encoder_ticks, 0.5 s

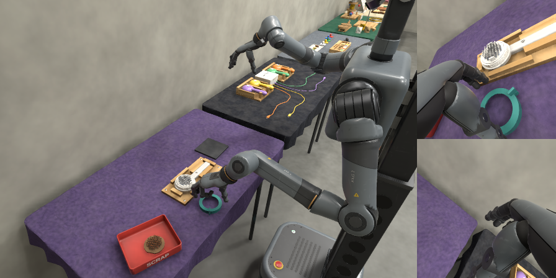R joints 42 50 -28 124 43 -98 54, 572 -166 335, 0 0 -100, 100 0 0, 96, tips 17 -13 122, 29 106 124, 6 107 125, -18 107 121. L joints -26 22 -4 126 3 -64 29, 414 357 50, 0 0 -100, -96 -29 0, 95, tips 17 9 123, 29 -102 125, 6 -103 125, -13 -40 67. Torso joints 676. Camera 55 984 825, 42 -70 -58, -85 -53 2
2528,2621,1729,3453,2536,932,2664,96,17,-13,122,29,106,124,6,107,125,-18,107,121,1755,2303,2005,3482,2085,1316,2374,95,17,9,123,29,-102,125,6,-103,125,-13,-40,67,676

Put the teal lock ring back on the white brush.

2528,2621,1729,3453,2536,932,2664,96,17,-13,122,29,106,124,6,107,125,-18,107,121,1755,2288,1991,3425,2064,1372,2376,93,17,8,124,29,-101,125,6,-102,125,-13,-40,66,677
